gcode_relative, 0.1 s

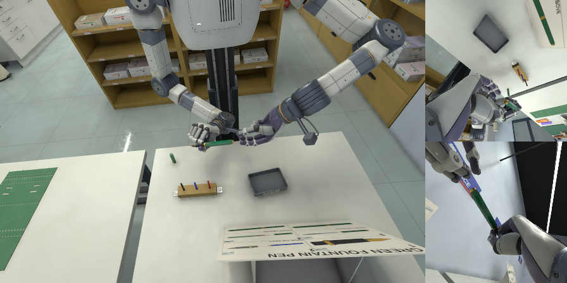R 435 -108 202, 82 -53 -20, 15 -13 98, 0, tips 35 62 106, 21 42 64, 6 40 64, -10 38 59, -22 37 55. L 432 50 250, -2 -98 -20, 23 -20 95, 29, tips 15 -25 124, 24 -69 125, 6 -69 125, -10 -40 66, -21 -39 60. Base. Camera 863 4 755, -64 -7 -76, 2 99 -11

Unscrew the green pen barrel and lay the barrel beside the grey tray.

T1 M100 (index) 0.7 -0.1 -1.4
T2 G91 G1 X1.5 Y-6.6 Z-1.4 A-0.3 B1.0 C-1.0 S28.8
